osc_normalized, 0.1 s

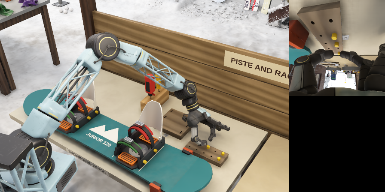R 595 -581 60, -28 -51 -82, 89 -45 -2, 17, tips 0 -21 158, 30 124 157, 0 19 160, -30 122 159. Base. Camera -652 -810 1239, 75 33 -58, 36 -93 -6

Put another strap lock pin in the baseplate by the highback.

[0.002, 0.002, -0.025, 0.000, 0.000, 0.000, 0.79, 0.000, 0.000, 0.000, 0.000, 0.000, 0.000, 0.000, 0.000, 0.000, 0.000, 0.000, 0.000, 0.000, 0.000, 0.000]
